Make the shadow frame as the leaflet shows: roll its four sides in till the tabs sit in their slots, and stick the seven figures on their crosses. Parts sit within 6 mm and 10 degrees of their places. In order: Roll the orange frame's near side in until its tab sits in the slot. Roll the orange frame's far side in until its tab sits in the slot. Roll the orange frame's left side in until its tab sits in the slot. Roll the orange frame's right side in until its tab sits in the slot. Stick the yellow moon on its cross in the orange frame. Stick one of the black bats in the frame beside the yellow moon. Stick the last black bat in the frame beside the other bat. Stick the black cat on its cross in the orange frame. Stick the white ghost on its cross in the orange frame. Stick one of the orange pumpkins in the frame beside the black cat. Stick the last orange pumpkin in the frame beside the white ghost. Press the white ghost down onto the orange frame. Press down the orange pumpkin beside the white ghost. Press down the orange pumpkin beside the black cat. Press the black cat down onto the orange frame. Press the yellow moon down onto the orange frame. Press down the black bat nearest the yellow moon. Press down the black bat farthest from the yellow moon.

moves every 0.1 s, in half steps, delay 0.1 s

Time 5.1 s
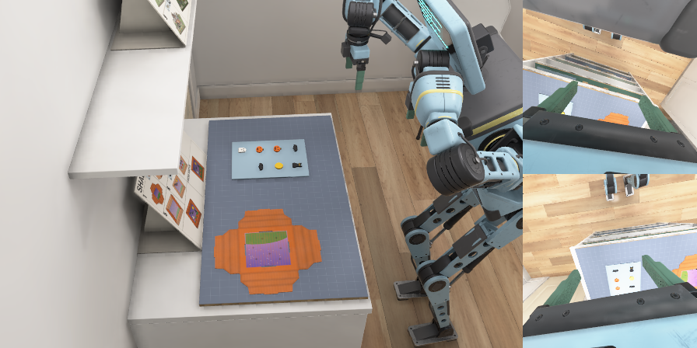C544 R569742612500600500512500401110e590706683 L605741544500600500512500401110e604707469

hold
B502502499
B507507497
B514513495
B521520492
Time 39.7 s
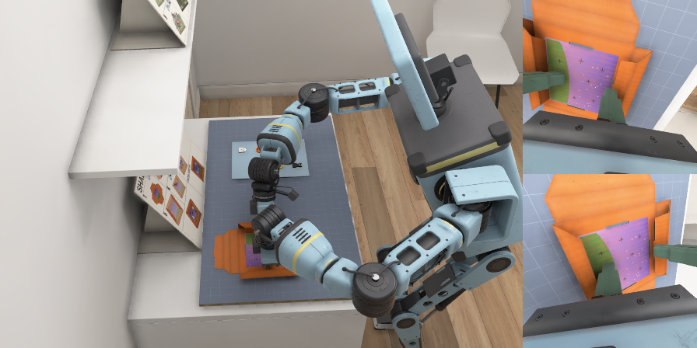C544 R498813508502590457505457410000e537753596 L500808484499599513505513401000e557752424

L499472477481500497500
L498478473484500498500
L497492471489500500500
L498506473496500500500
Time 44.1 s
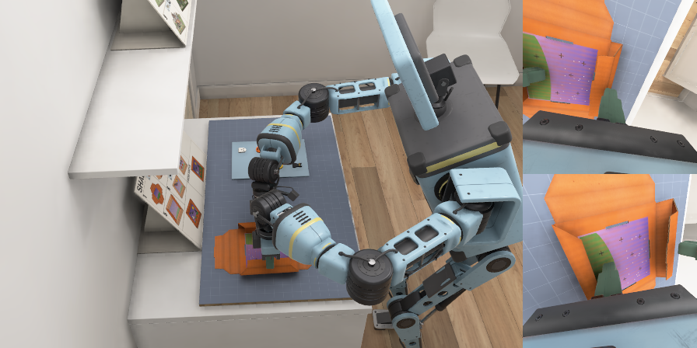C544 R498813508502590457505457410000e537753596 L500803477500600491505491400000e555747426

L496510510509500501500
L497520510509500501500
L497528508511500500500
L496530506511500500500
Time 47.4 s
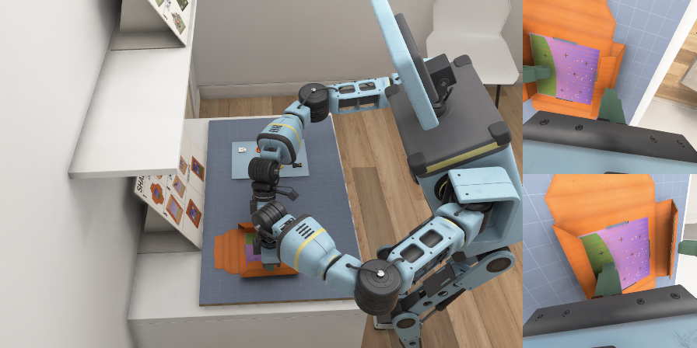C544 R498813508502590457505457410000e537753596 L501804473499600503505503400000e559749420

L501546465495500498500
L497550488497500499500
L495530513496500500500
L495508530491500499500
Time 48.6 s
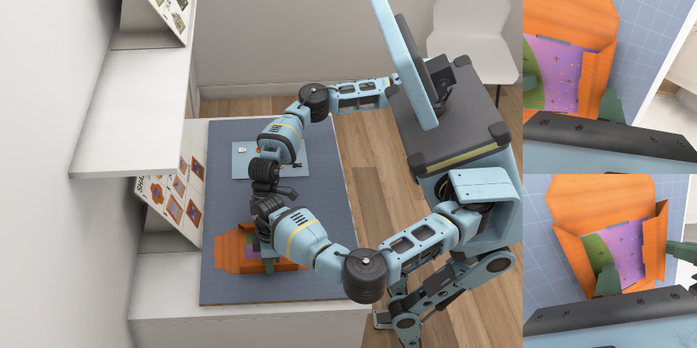C544 R498813508502590457505457410000e537753596 L500809478501599485505485401000e553749429

L497466493505500502500
L499474492509500501500
L498484494511500500500
L496492502511500500500
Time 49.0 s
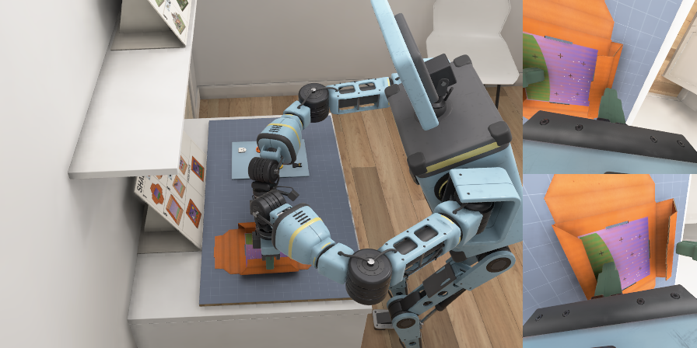C544 R498813508502590457505457410000e537753596 L500803477500600491505491401000e555747426

L497504508511500500500
L496512510509500501500
L496520510509500501500
L496526512511500500500
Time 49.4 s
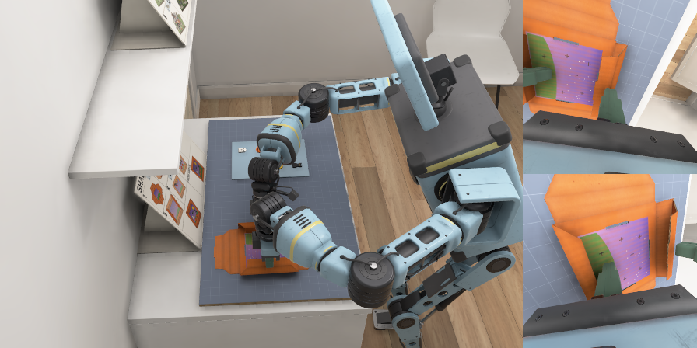C544 R498813508502590457505457410000e537753596 L500804479499600498505498400000e555749425

L497528510511500500500
L497526508509500501500
L497518503
L498512501502500499500
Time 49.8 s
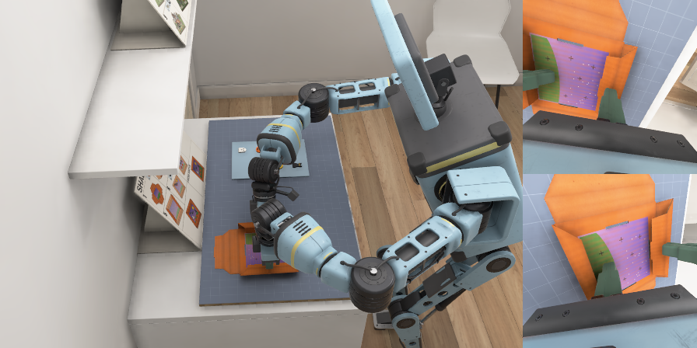C544 R498813508502590457505457410000e537753596 L500809481499600504505504400000e556752424

hold
hold
L498508496
L498510496
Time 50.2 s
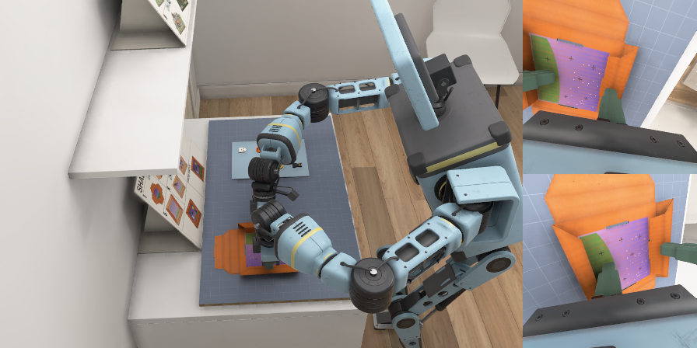C544 R498813508502590457505457410000e537753596 L500809481499600504505504400000e556752424

L498510496
hold
hold
hold
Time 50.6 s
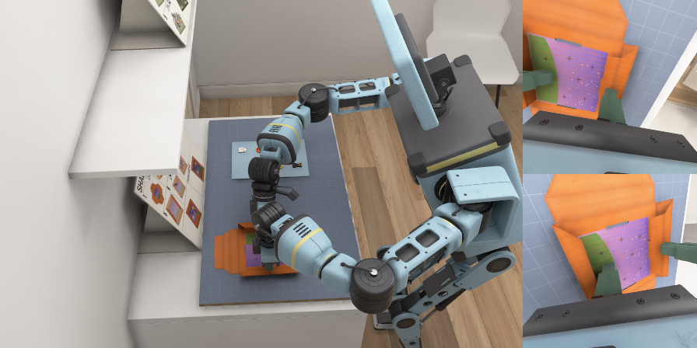C544 R498813508502590457505457410000e537753596 L500809480499600504505504400000e556752424

L498508496
hold
L498510496
hold
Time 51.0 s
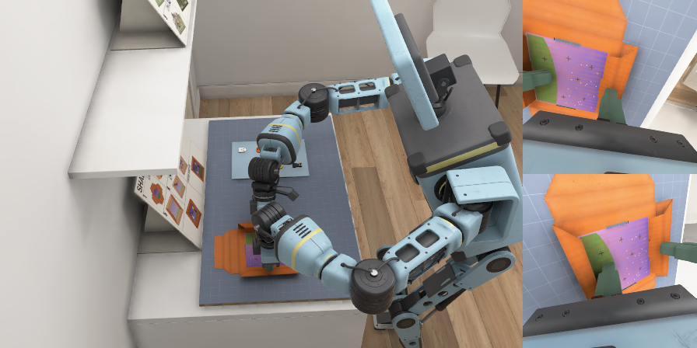C544 R498813508502590457505457410000e537753596 L500810480499600504505504400000e557753424

hold
L497490499495500498500
L499474498490500497500
L498466494487500499500
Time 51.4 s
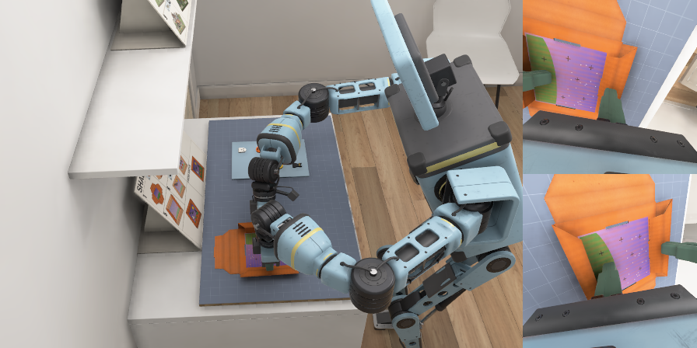C544 R498813508502590457505457410000e537753596 L500807480500600500505500400000e556751425

L499472492485500500500
L497492493487500499500
L498510494e496492506
L496514495497500499500
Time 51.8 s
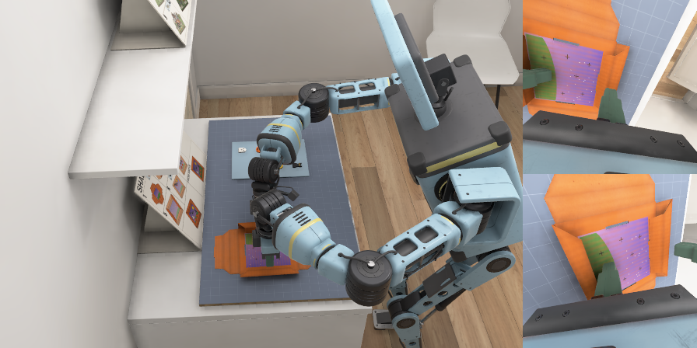C544 R498813508502590457505457410000e537753596 L501804478500600492505492400000e554748427

L496508500
hold
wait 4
L495504498
hold
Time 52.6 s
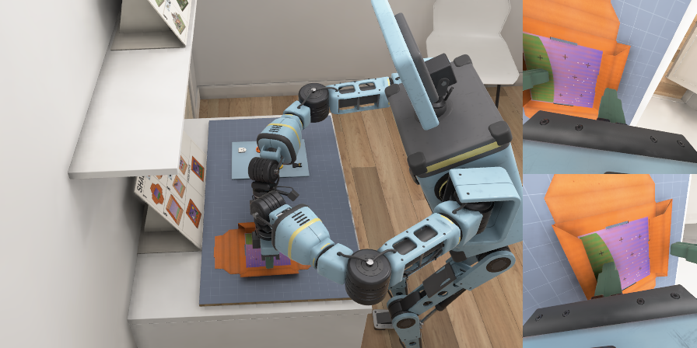C544 R498813508502590457505457410000e537753596 L500805479500600491505491400000e554748427

hold
hold
L499504481504500500500
L499508461511500500500
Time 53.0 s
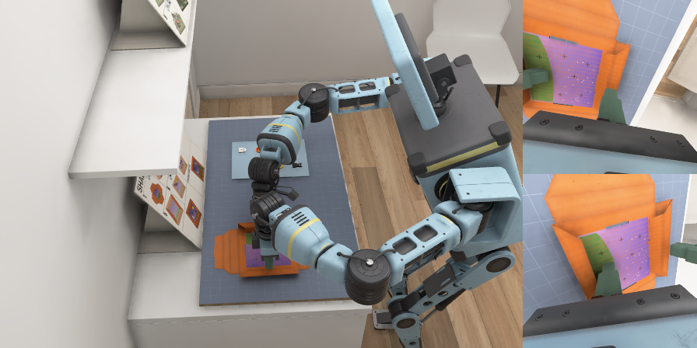C544 R498813508502590457505457410000e537753596 L500805477500600492505492400000e555749426

L502514452513500501500
L500520457511500500500
L499530472
L496536491
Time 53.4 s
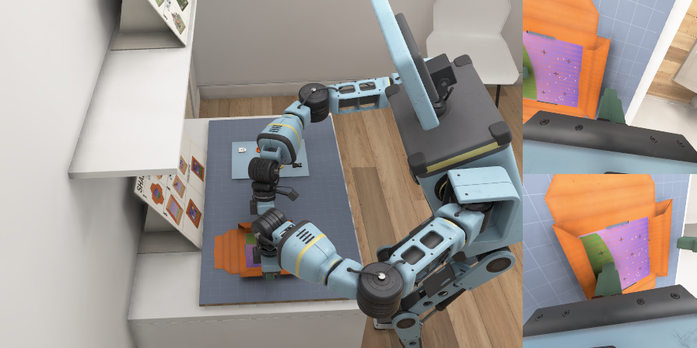C544 R498813508502590457505457410000e537753596 L500809469500600500505500400000e560751419

L497528514496500500500
L494512528492500501500
L495498530487500499500
L495492526484500498500
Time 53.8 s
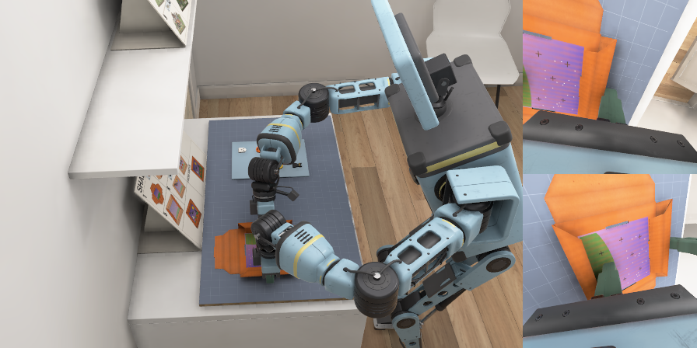C544 R498813508502590457505457410000e537753596 L500812472500600493505493400000e557752423

L496490532487500499500
L495492536491500499500
L497498534e485490521
L496504528
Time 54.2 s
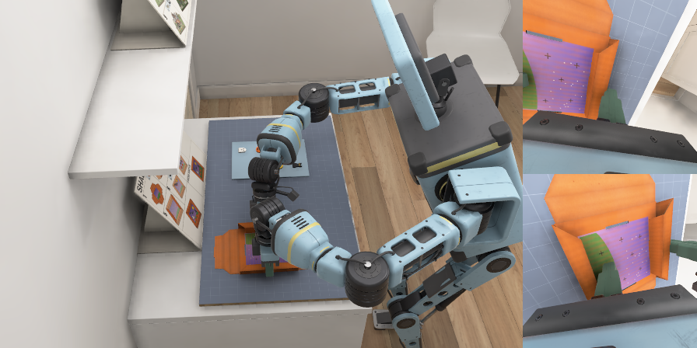C544 R498813508502590457505457410000e537753596 L500810476500599485505485401000e553750429

L497506519
hold
hold
R500514500 L498498496
R500504500 L500486483
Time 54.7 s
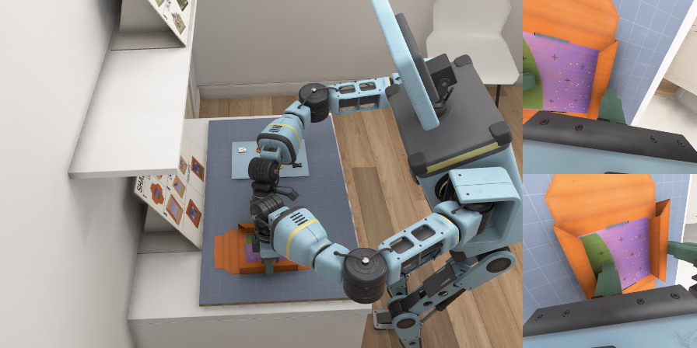C544 R498813508502590457505457410000e537753596 L500810477501599485505485401000e553750429

R500494500 L502466467502502499500
R501486502 L511456463504508498500
R500476500 L529466482505528496500
R500470500 L546484507508550493500
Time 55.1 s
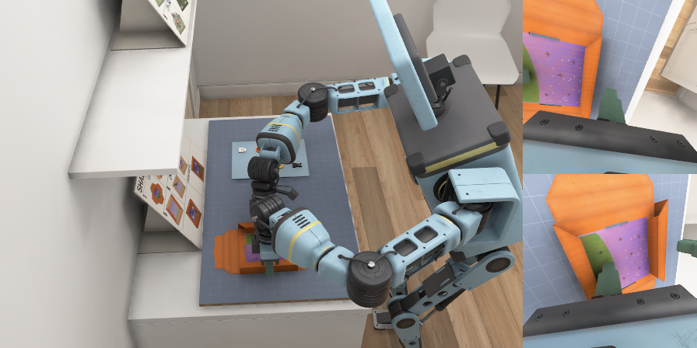C544 R498810508502591458505458409000e536751596 L501803471500599487500487401000e557747423

R500468500 L555498523508560493500
R501466502 L555502529508560493500e515498483
R500468504499498498500 L555504534509560490500e509498490
R496472510e499480509 L554504538509560490500e506502493
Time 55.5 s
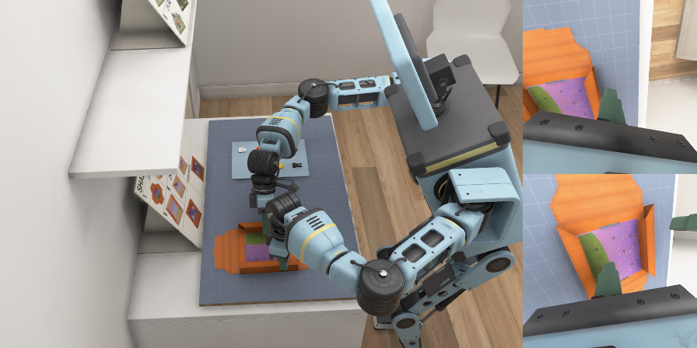C544 R498803508502591458505458410000e536748597 L513802476501600492457494410000e561747419

R489484522 L556504542510560492500
R486494529498500501500 L555502545510560492500
R480504525496500500500 L555504549509560490500
R475506512496500500500 L554506553509560490500
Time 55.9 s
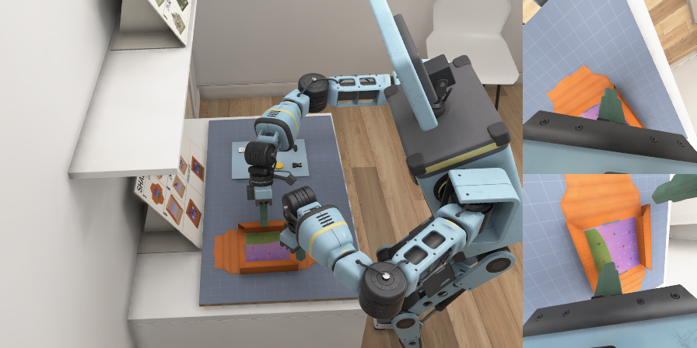C544 R496800513503590457506457410000e536746601 L525802485505600498422503438000e560748419

R477506492496500500500 L554504558510560492500
R484504472496500500500 L552502559510558492500e478502526
R489504468 L547502552508552493500
R493502473 L539502542506542493500
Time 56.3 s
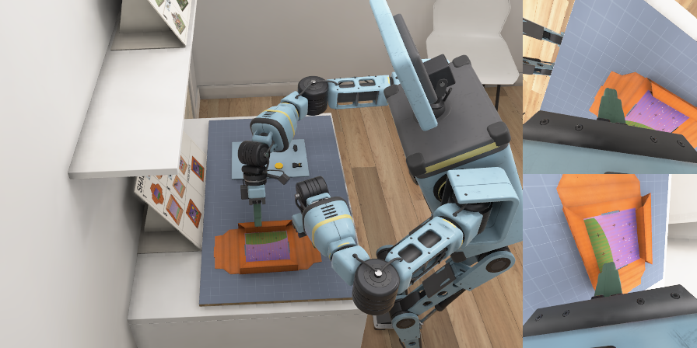C544 R491801510503589454506454412000e536749595 L537803497511599501403511477000e556749424

R498502484 L524502527503526497500
R499502492 L512502514502512499500
L504502505502504499500
R499500498 L501500502
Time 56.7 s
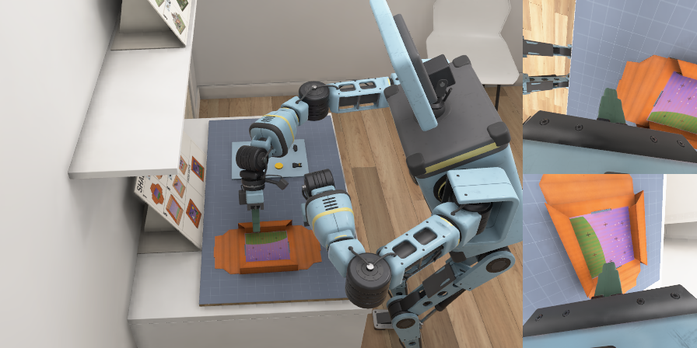C544 R490801507503589454506454412000e537749592 L542803502513599501401513495000e554750426

hold
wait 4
R501500502 L502500499
hold
hold
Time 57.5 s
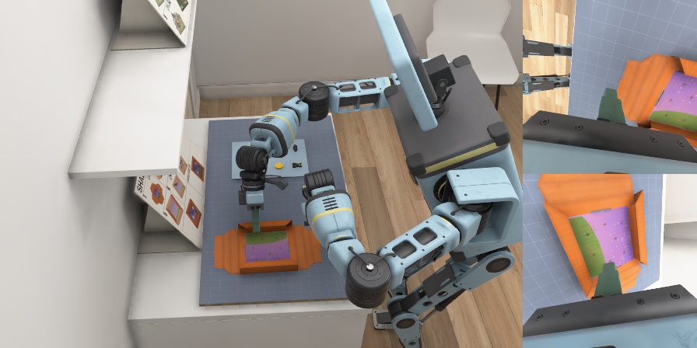C544 R490801507503589454506454412000e537749592 L542803502514599501401514495000e555750426

hold
R500522500497502499500 L505522496
R501546502 L508544493
R501554502500500500500 L507550495
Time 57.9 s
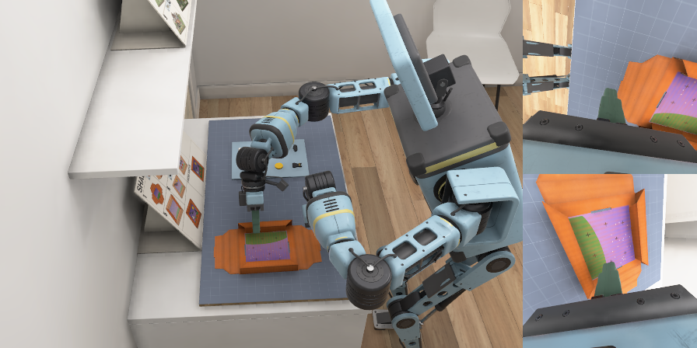C544 R491806507503588453504453412000e537752593 L543807501514599501401514495000e555753426

R500544500 L502540499
R502540499 L500530500
R500534500 L496520500
R500526500 L488510498
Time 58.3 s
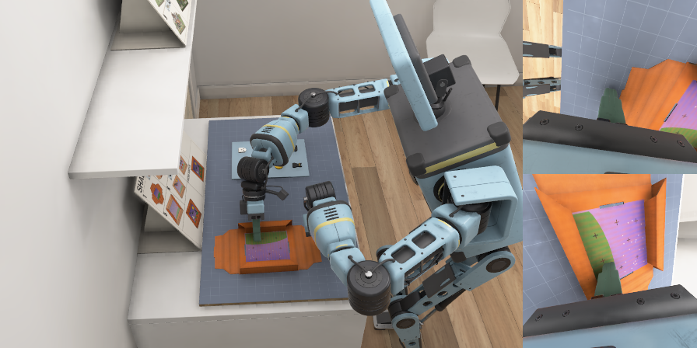C544 R491812507502588452505452412000e537756592 L543813501514599501401514495000e556756425

L480508498
hold
L484508498
hold
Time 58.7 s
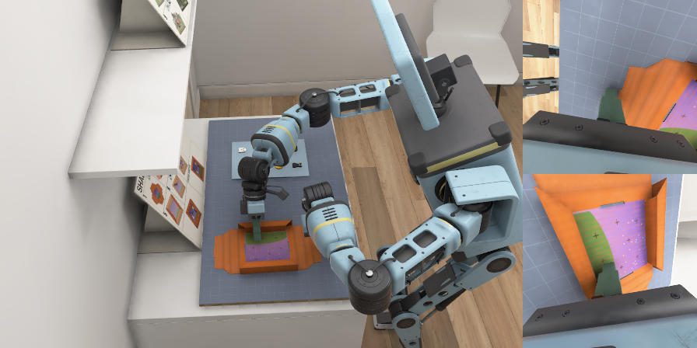C544 R491812507502588452505452412000e537756593 L542813501515599501401515495000e556756426

hold
L487506499
L487504499
L487504499
L486504497
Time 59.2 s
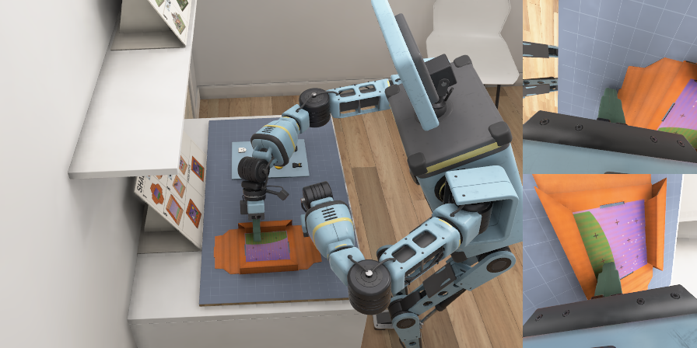C544 R491812507502588452505452412000e537756593 L541813501514599501401515495000e555756426

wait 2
L491504499
hold
L491500499e499490503
L491484499
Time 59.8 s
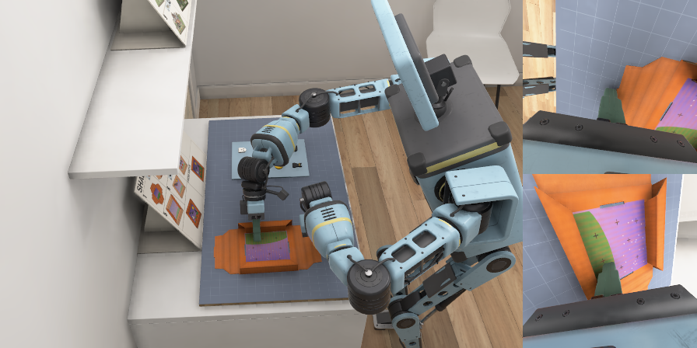C544 R491812507502588452505452412000e537756593 L541813501514599501401514495000e555756426

L491460499
L480442498
L471442499
L497478499
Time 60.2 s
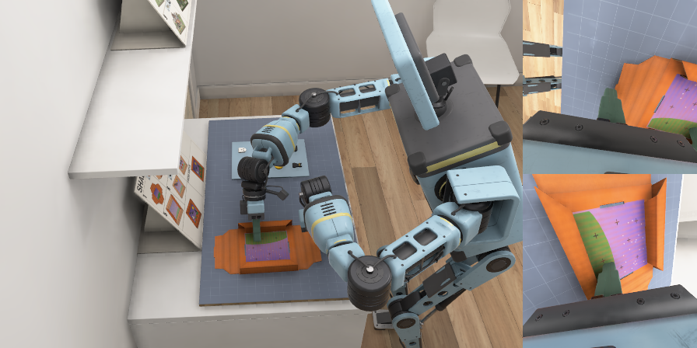C544 R491812507502588452505452412000e537756592 L538805501514599501401514495000e554750427

L529522501
L532556500
L515566500
L496546500499500503500
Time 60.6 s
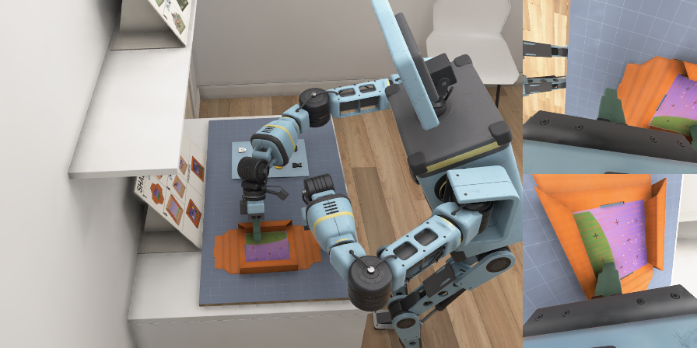C544 R491812507502588452505452412000e537756592 L543810501514599501401514495000e556755426

L482516499500500504500e497498503
L480496498500500500500
L484486498500500496500
L487472499500500496500
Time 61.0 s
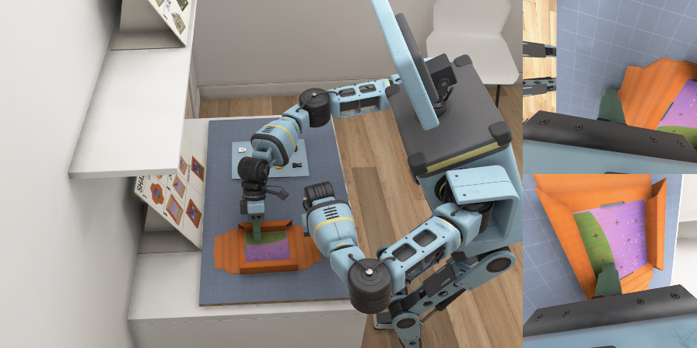C544 R491812507502588452505452412000e537756593 L541813501513599501401513495000e555755426

L482468499
L476480499500500506500
L471500499501500513500
L469518498500500506500
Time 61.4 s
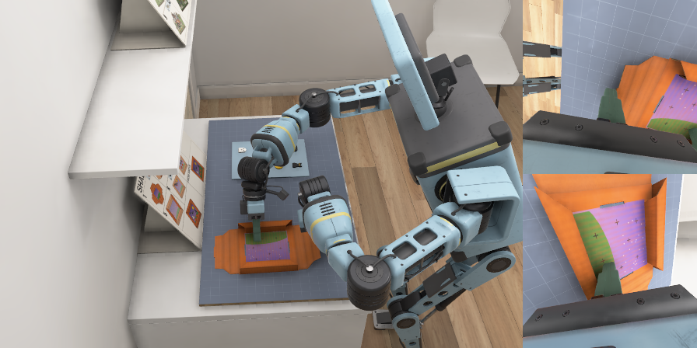C544 R491812507502588452505452412000e537756592 L538808501513599501401513495000e555753426

L473524498500500496500
L475514497500498500500
L487484499499500507500
L484470498499500513500
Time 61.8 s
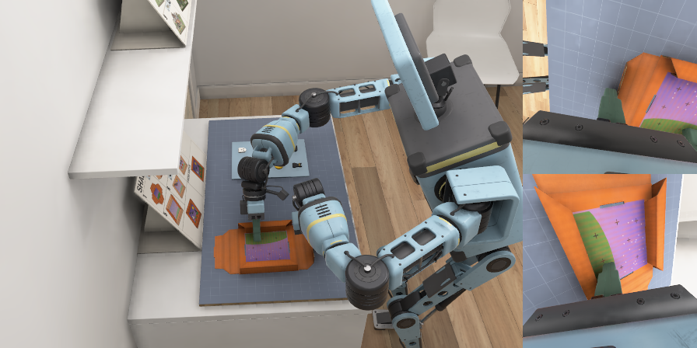C544 R491812507502588452505452412000e537756593 L534810501512599501401512495000e554753427

L473472498500500515500
L469478498499500513500
L466480497499500513500
L464486497500500511500
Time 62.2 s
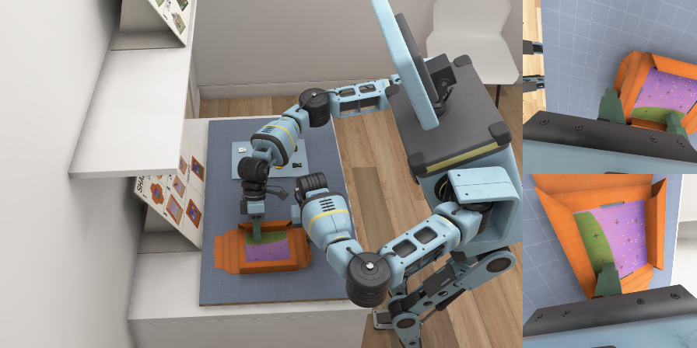C544 R491812507502588452505452412000e537756592 L530804501502600500400502495000e554750427

L462492496501500508500
L466502497
L475512497e496496506
L482524499
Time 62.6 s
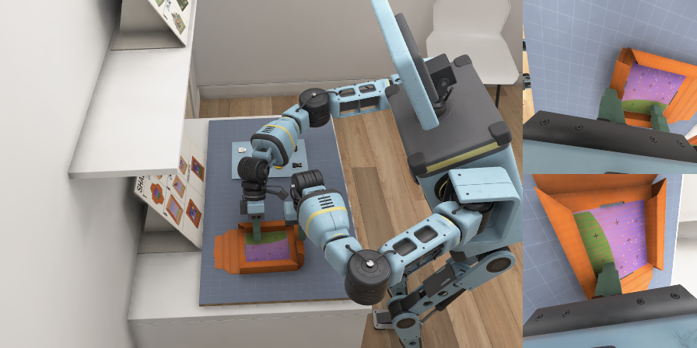C544 R491812507502588452505452412000e537756593 L523802500497600500400497495000e553749428

L486530497499500498500
L488544496499500498500
L486544497499500503500
L491532499
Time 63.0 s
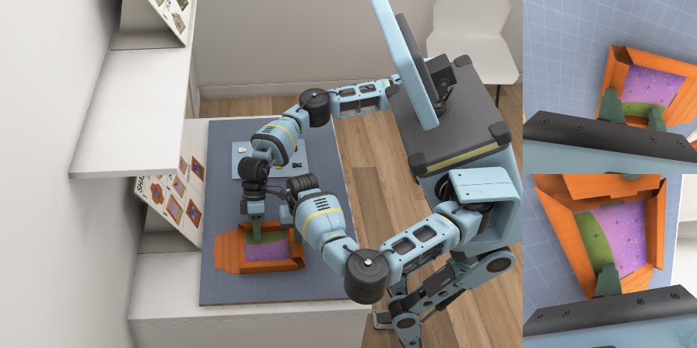C544 R491812507502588452505452412000e537756593 L521807500497600500400497495000e553751429

L497520499
L499512498
hold
hold
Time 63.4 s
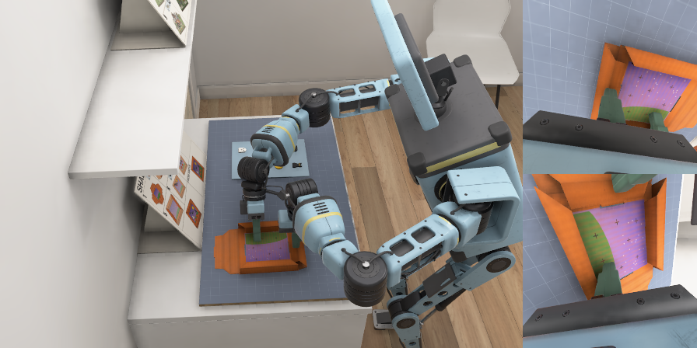C544 R491812507502588452505452412000e537756593 L520810500495600500400495495000e553752429

hold
L497504499501500502500
L496502500500500504500
L493500499
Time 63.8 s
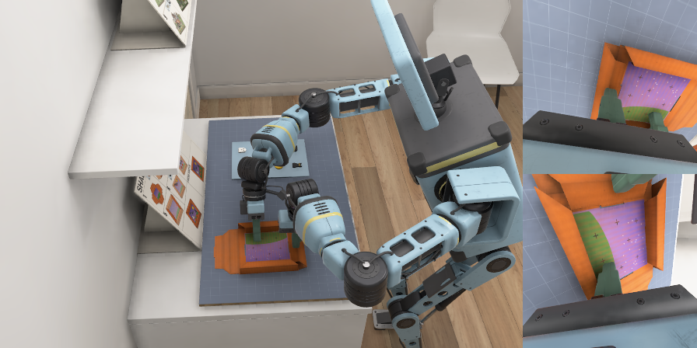C544 R491812507502588452505452412000e537756593 L520810500493600500400493495000e553752428

L492502497
L493504499
L493504499
hold
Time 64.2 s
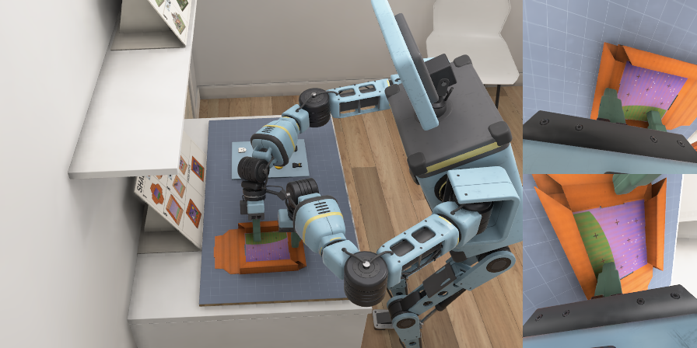C544 R491812507502588452505452412000e537756593 L519810500493600500400493495000e553752429

hold
hold
L495500498499500498500
L495496498500500496500
hold
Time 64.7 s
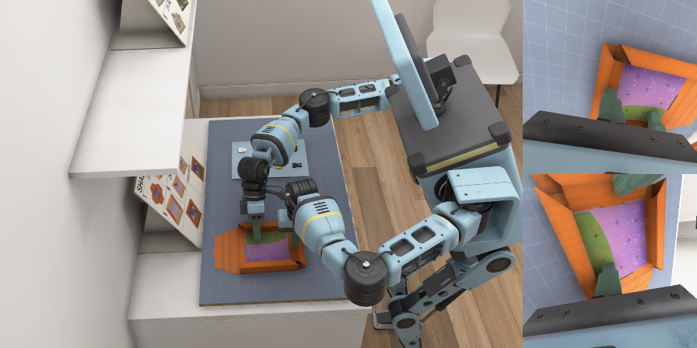C544 R491812507502588452505452412000e537756593 L519809500494600499400494495000e553752429

hold
hold
hold
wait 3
L508492499
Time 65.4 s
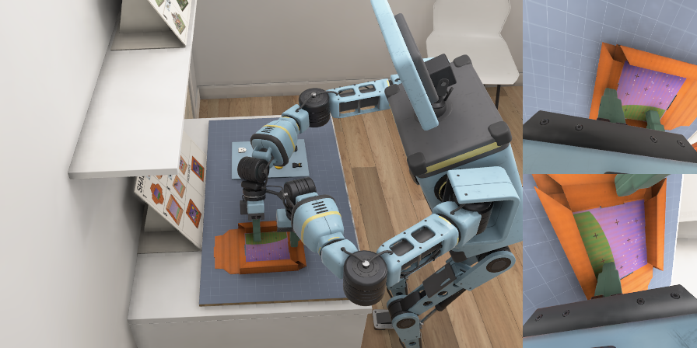C544 R491812507502588452505452412000e537756593 L519809500495600500400495495000e553752429

L522482500
L533484502500500496500
L540494503500500494500
L545508503501500493500
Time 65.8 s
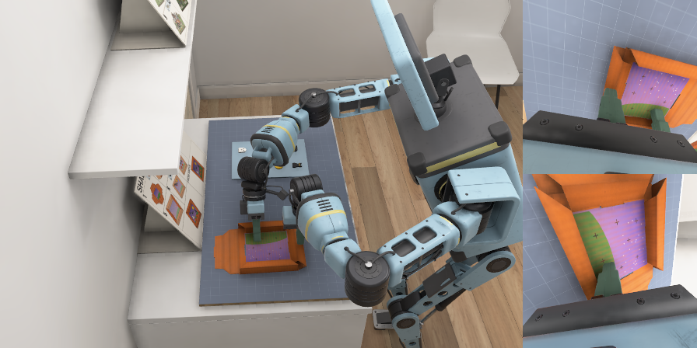C544 R491812507502588452505452412000e537756593 L526806500497600500400497495000e554751427

L540518503501500493500
L524530501
L504536500e501510502
L484528498500500496500
